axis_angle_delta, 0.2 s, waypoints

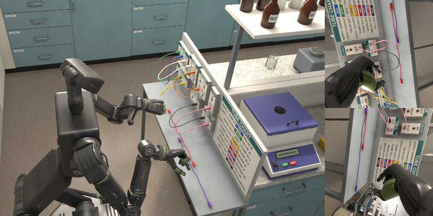R 458 -257 146, 50 -63 -60, 78 62 0, 12, tips 15 28 124, 15 66 126, 7 44 74, -10 40 66, -21 39 59. L 452 162 149, 47 65 -59, -81 59 0, 12, tips 15 -28 125, 15 -66 125, 6 -44 74, -10 -40 66, -22 -39 59. Base. Camera 4 -1160 1373, 25 71 -66, 96 -27 7

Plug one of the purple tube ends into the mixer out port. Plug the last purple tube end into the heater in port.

right position: 0.0 -0.1 0.0; rotation: -0.97 0.23 0.02 0.1; gripper: 1.1; thumb: 0.0 0.0 0.0; index: 0.0 0.1 -0.1; middle: 0.0 -0.1 0.0; ring: 0.0 0.0 0.0; little: 0.1 0.0 -0.1
left position: 0.0 -0.1 0.0; rotation: -0.99 0.10 0.09 0.1; gripper: 1.2; thumb: 0.0 0.0 0.0; index: 0.0 -0.1 0.0; middle: 0.0 0.0 0.0; ring: 0.0 -0.1 -0.1; little: 0.0 0.0 0.0
base: 0.2 -4.9 0.0
